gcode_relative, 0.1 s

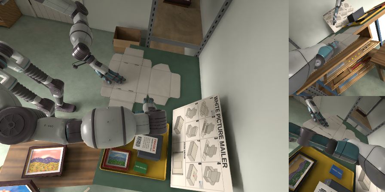R 875 -259 937, -1 -12 -99, 0 99 -12, 119, tips 154 1 39, 38 177 120, 6 189 126. L 580 41 800, 27 -8 -96, -94 18 -28, 38, tips 73 -128 92, 37 -179 118, 7 -193 121. Base. Camera 819 -557 1692, 4 51 -86, 98 14 12

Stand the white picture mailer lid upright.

T1 G91 G1 X1.9 Y1.2 Z-11.1 A-0.6 B-0.1 C0.0 S119.0
T2 G91 G1 X5.1 Y0.0 Z-6.1 A0.0 B-3.9 C-0.1 S33.7
